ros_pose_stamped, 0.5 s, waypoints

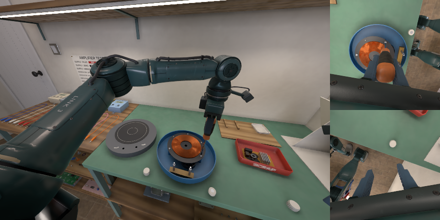R 368 -310 176, -1 -1 -100, 64 -77 0, 54. L 468 -5 217, 0 1 -100, -100 6 0, 29. Base. Camera 114 32 481, 80 30 -51, 35 -94 0
right_pose: {position: {x: 0.3675, y: -0.3100, z: 0.1757}, orientation: {x: 0.941, y: 0.338, z: -0.006, w: 0.002}}
right_gripper: {position: 0.0539}
left_pose: {position: {x: 0.4679, y: -0.0054, z: 0.2168}, orientation: {x: -0.686, y: 0.728, z: 0.004, w: 0.004}}
left_gripper: {position: 0.0288}
base: {forward: 0.0000, left: 0.0000, turn_left: 0.000}

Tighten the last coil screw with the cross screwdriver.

right_pose: {position: {x: 0.3673, y: -0.3102, z: 0.1750}, orientation: {x: 0.941, y: 0.338, z: -0.006, w: 0.002}}
left_pose: {position: {x: 0.4653, y: -0.0073, z: 0.2168}, orientation: {x: -0.975, y: 0.222, z: 0.003, w: 0.003}}
left_gripper: {position: 0.0000}
base: {forward: 0.0001, left: 0.0000, turn_left: 0.000}
